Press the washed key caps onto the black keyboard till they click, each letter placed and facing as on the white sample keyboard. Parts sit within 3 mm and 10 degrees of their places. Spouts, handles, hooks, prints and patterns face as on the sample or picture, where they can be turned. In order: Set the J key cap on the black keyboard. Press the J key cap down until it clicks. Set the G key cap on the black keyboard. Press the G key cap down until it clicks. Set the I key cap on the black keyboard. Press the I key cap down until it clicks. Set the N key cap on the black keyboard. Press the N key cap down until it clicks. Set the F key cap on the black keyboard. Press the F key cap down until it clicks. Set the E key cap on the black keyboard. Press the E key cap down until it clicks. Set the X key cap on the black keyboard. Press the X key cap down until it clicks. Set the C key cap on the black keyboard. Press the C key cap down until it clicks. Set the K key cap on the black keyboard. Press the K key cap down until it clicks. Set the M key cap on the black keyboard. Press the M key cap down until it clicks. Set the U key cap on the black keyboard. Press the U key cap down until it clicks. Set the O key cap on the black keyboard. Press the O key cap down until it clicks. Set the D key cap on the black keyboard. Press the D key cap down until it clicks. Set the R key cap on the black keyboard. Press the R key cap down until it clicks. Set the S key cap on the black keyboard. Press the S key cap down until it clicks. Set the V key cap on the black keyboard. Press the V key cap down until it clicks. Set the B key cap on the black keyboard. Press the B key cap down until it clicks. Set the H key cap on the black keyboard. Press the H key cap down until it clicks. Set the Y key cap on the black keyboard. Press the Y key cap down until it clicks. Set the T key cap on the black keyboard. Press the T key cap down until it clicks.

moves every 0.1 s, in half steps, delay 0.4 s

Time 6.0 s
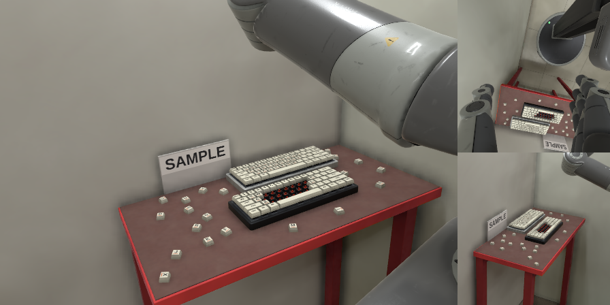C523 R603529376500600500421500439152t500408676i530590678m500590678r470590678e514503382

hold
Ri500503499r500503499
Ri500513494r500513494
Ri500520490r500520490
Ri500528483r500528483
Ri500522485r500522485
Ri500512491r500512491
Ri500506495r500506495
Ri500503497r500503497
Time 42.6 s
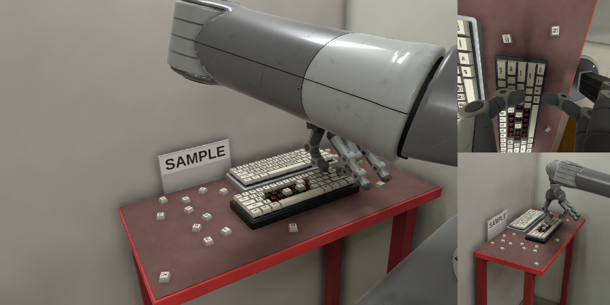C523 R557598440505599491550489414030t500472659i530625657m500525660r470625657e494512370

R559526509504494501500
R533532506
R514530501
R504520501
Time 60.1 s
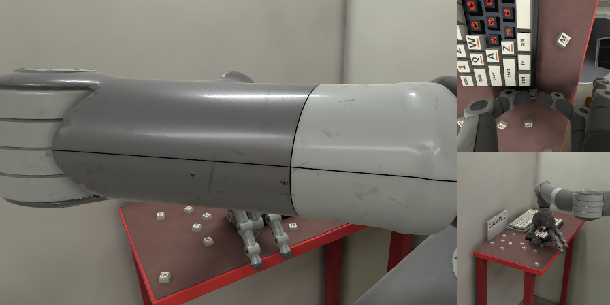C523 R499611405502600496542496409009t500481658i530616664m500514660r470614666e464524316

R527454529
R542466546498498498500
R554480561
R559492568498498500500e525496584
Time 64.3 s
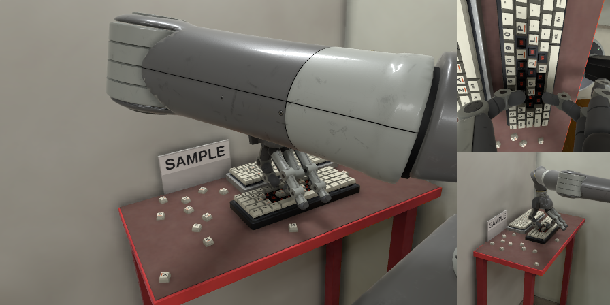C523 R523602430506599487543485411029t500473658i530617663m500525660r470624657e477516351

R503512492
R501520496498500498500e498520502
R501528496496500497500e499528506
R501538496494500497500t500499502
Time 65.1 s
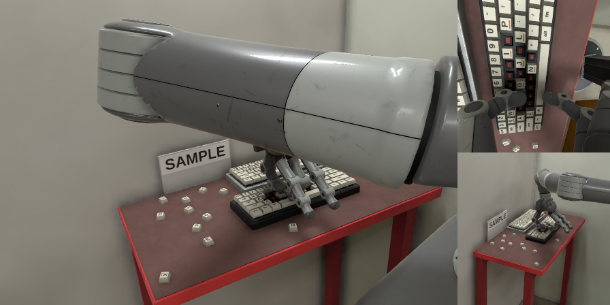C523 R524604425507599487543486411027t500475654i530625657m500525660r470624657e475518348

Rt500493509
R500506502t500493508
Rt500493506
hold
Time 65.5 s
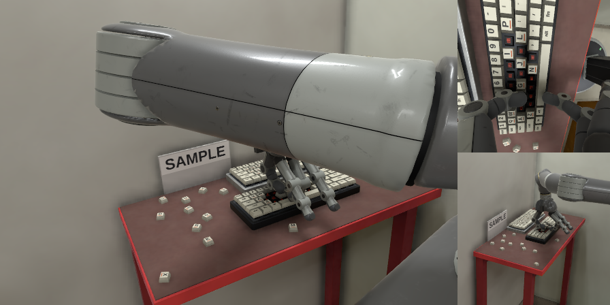C523 R524605425506599490543488411026t500476654i530625657m500525660r470624657e475518347

R500510500t500492505
R500508500
R500508500t500492505
R500506500t500492504
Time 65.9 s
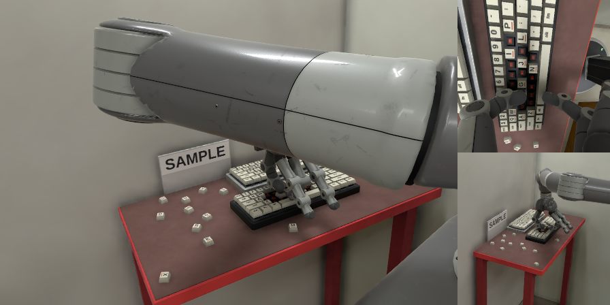C523 R524603426506599491544489411028t500475658i530625657m500525660r470624657e475517347

R500504500t500491504
R500504500
R500502500
R500502500t500494502
R500502500
R500502500496500499500t500497501
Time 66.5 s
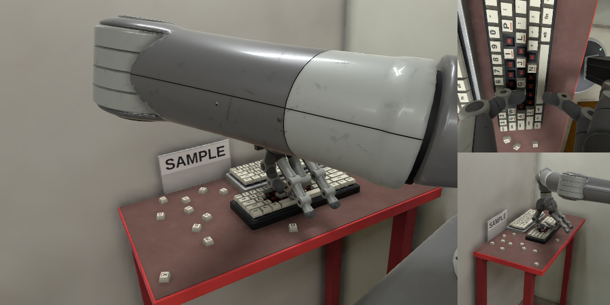C523 R525603425506599490543488411030t500472659i530625657m500525660r470624657e475517347

R500500498492500499500
R498494500t500499500
R492486501496500499500t500501500
R471482501500496500500t500503498
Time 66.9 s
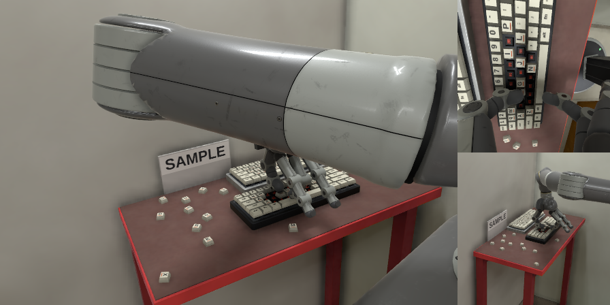C523 R525603425506599489543488411034t500469660i530625657m500525660r470624657e475516346

R444484504502492500500t500505498
R422488506504488501500t500504498
R411494508504486503500
R409500510504486503500
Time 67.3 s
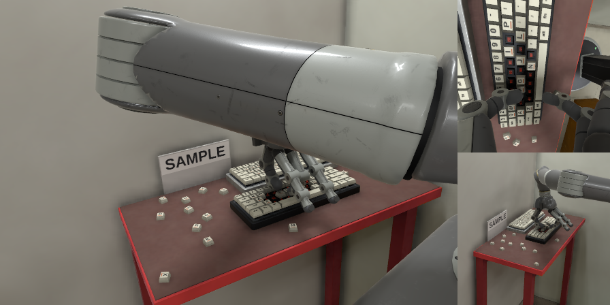C523 R523600425507599486544485411034t500468660i530625657m500525660r470624657e476515348

R409502510504488503500e486514475
R407500507504488503500e486518475
R407500507505486505500
R407502507505486505500
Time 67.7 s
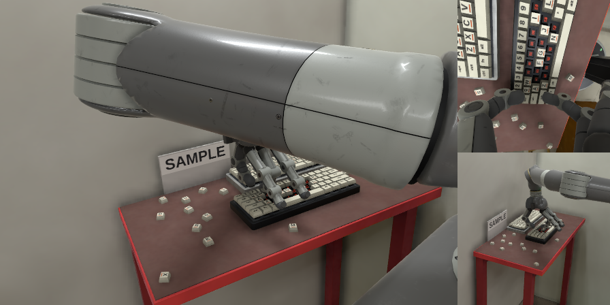C523 R506598427507599489552487415030t500472658i530625657m500525660r470624657e473514341

R409504508503486505500
R419512508503488505500
R434522506503490505500
R457530504504494503500
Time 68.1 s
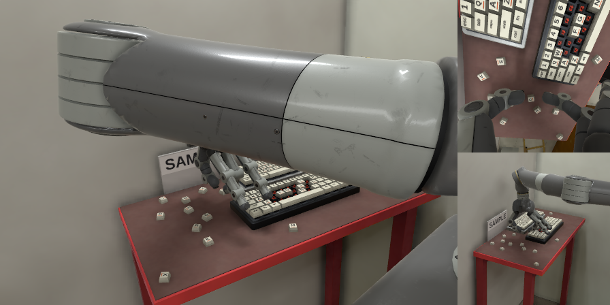C523 R485599428506600493561491421030t500472658i530625657m500525660r470624657e470517336

R477532502
R492524501
R500514500
hold
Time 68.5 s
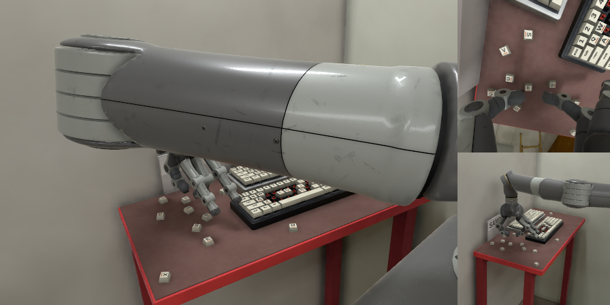C523 R469602430504600495567494426030t500472658i530625657m500525660r470624657e469520335

hold
R500502500500498500500m500499500
R502514502t500508500m500491500
R504524503t500511500m500488500
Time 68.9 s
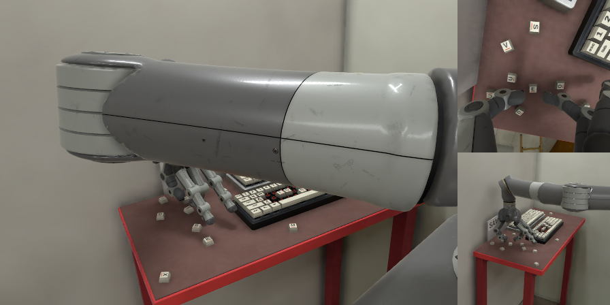C523 R467607430504600496567494426030t500472658i530625657m500525660r470624657e469523335

R504522503t500511500
R502514502t500508499
R500508500t500501499
Rt500497499m500498499
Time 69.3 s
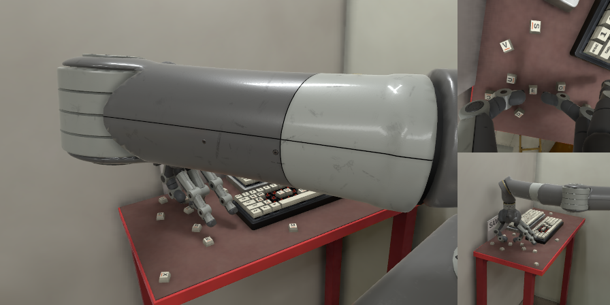C523 R467609430504600496568494427023t500475659i530625657m500521660r470624657e469524335

Rt500498499i500497503m500495498r500496503
R502500500t500499499i500494505m500496498r500494505
Rt500502499i500494505m500496499r500494505
Ri500495504r500495504
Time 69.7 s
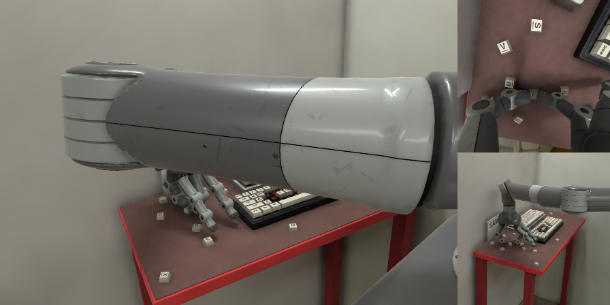C523 R467611431504600496568494427009t500482658i530625657m500515661r470624657e469526336

Ri500495504r500494504
Ri500495504r500494504
Ri500496503
R500498500
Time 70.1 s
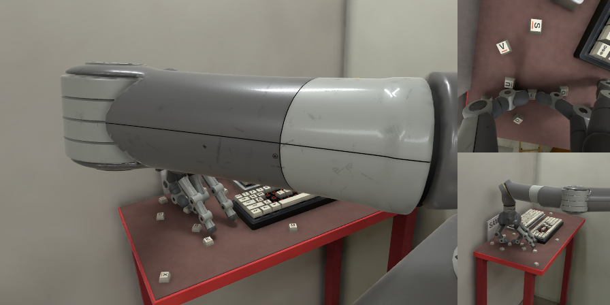C523 R467611431504600496568494427009t500480658i530619662m500513660r470619662e469526336

R500496500r500498502e499508496
R500492500i500499501r500498502e499504496
R500488500
R502474500500496500500
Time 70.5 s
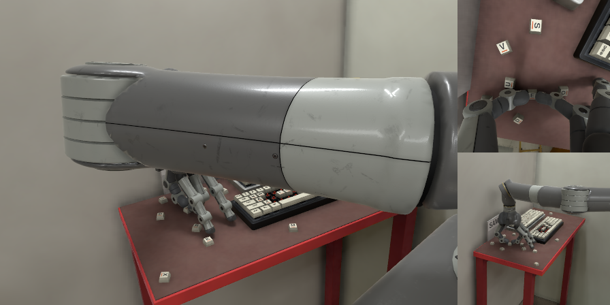C523 R467611431504600496568494427009t500480658i530614666m500513660r470613666e469526336

R508462499500492500500i500501499
R522454500500482500500i500502498
R540456501498470500500
R558470503498458500500i500499501
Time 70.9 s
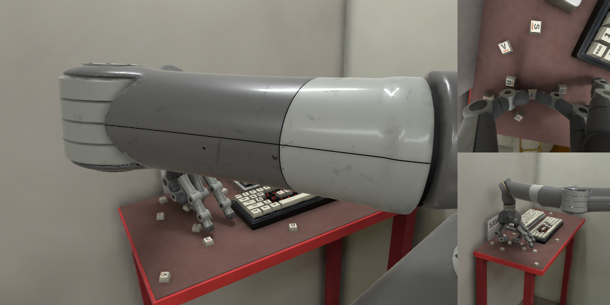C523 R467609431504600496568494427009t500480658i530613667m500513660r470611667e469526336

R570484505498448500500i500496502
R573494503498442498500i500497502
R575498503500442498500e511466506
R575500502500442498500e511470506
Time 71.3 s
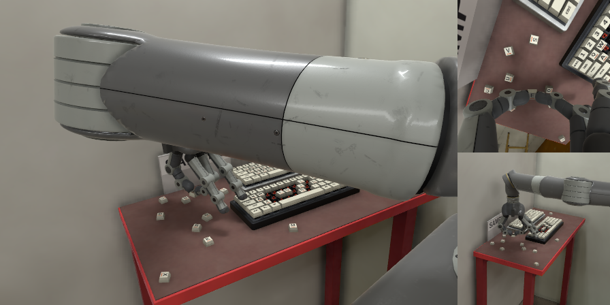C523 R474600431504600497580494441009t500480658i530614665m500513660r470611668e470518335

R575498502500442498500
R575498503500442498500
R575500503500444498500
R567504502500450498500
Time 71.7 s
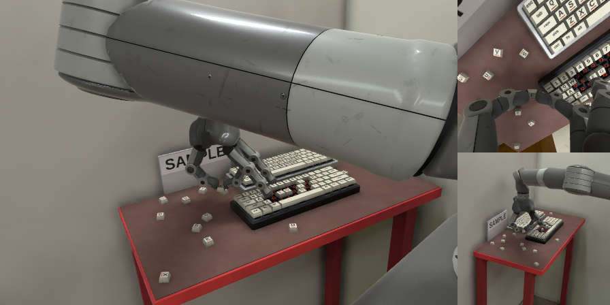C523 R490599432506600499598494480009t500480658i530611667m500513660r470611668e472508337

R555506502500458498500
R538512501500470498500
R524516500500480498500
R512514500
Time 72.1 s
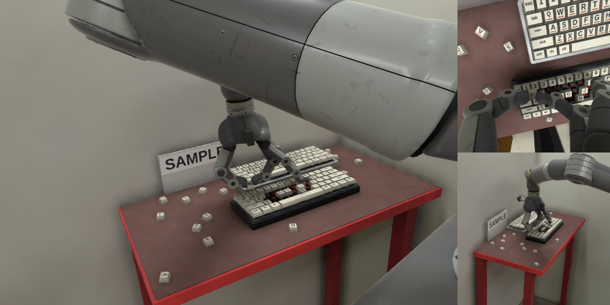C523 R507599432507600502597493524009t500480658i530612667m500513660r470611668e477499340

hold
R500502500
hold
hold
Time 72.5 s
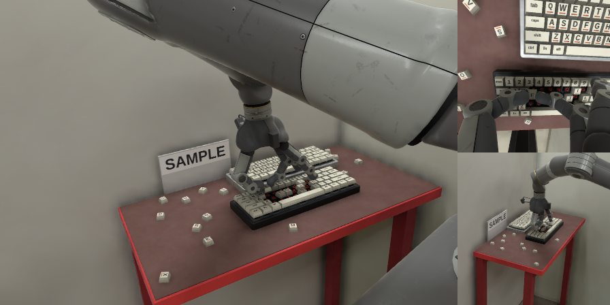C523 R514602433507600503590492544009t500480658i530612667m500513660r470611668e480494344

hold
R502500502500498498500
R501502504501496496500
R499504504
R500506502
R502506500
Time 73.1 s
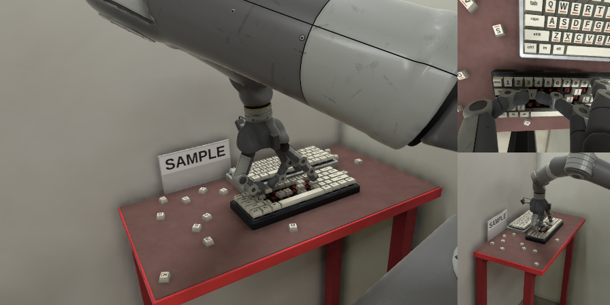C523 R514602433507600503590492543009t500480658i530612667m500513660r470611668e480495344

R500504500
hold
R500500500
hold
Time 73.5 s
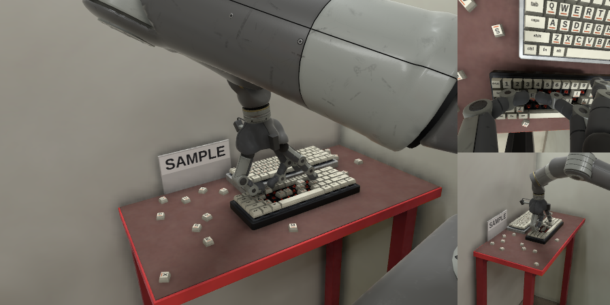C523 R515603433509600504589490545009t500480658i530612667m500513660r470611668e480496344

hold
Rt500501499m500498499
R500502500t500500501m500499500
Rt500498500m500502500
Rt500497500m500504500
Rt500495500m500505500
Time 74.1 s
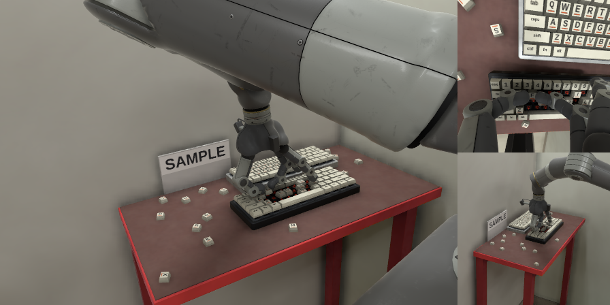C523 R515604433509600504589490545009t500480658i530612667m500513660r470611668e480496344

R500500498t500491501i500504497m500510500r500504497
R500496500503500496500t500489502i500508494m500510500r500509494
R502492500505500493500t500489502i500510492m500507500r500511492e485512481
R502494500503500492500t500492501i500508493r500508493
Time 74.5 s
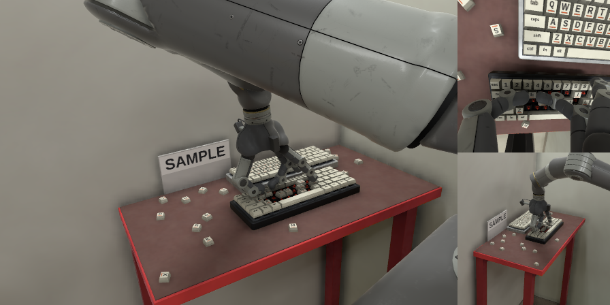C523 R515604433509600504589490545013t500479658i530612667m500515660r470611668e480496344

R502496500503500494500t500501499i500506495r500504496
Rt500505499r500504496
Rr500503497
Rr500503497
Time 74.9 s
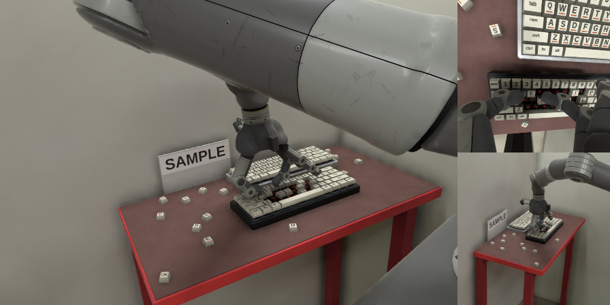C523 R515603433512599506589487544033t500469659i530620661m500524660r470621660e478497342

hold
R502500500r500503497
R513500504r500503497
R524500511
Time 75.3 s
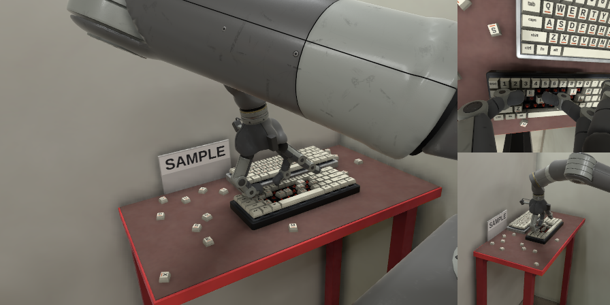C523 R515602433514599507588485544030t500472658i530624657m500525660r470619662e477498341

R524500511r500505496
R515504505500500498500r500506495
R506512501
R502520498500500498500r500505496
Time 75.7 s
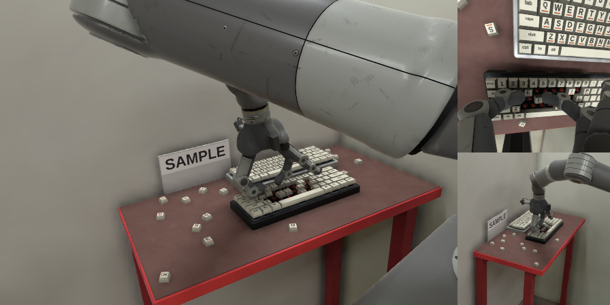C523 R517602434514599507588485544029t500472658i530624657m500525660r470616665e478498342

R502530498501500496500r500505496
R505538497503500494500r500505496
R505540497r500503497
Rt500497504
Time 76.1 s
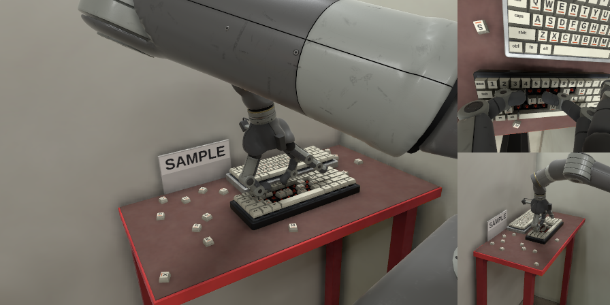C523 R520603435514599507588484544028t500474657i530624657m500525660r470619662e479499344

Rt500497505
Rt500496506
R506532499t500496507
R506512501500500490500t500495508
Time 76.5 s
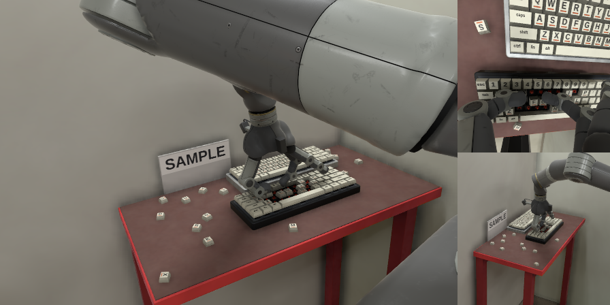C523 R519604435512599508589486544027t500475654i530624657m500525660r470623658e479498345

R504490503499500492500
R500480498501498494500t500495507e491498482
R490476488503494496500t500496504e489494474
R473478471500484498500t500501498
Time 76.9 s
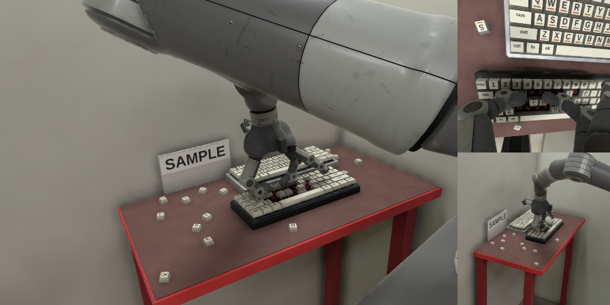C523 R519604435511599507589487544027t500475655i530624657m500525660r470624657e479498345

R454486453500476500500t500503496
R446492441500470500500
R442498437498468502500
R442500439498470502500e493472440
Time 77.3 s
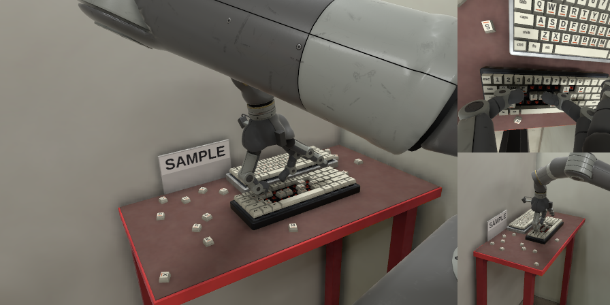C523 R518600433513599507587485548032t500470662i530624657m500525660r470624657e479496343

R442500441498470502500e495476440
R440500438496470501500e500474443
R442502439496468501500e503474448
R442500439495468503500e505474448
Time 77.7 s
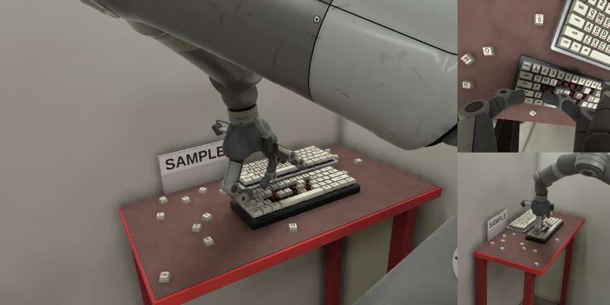C523 R506598421510599509574487566029t500473658i530624657m500525660r470624657e477489329

R442500437495470503500
R442500439498470502500
R442500439498470502500
R442500441496468501500
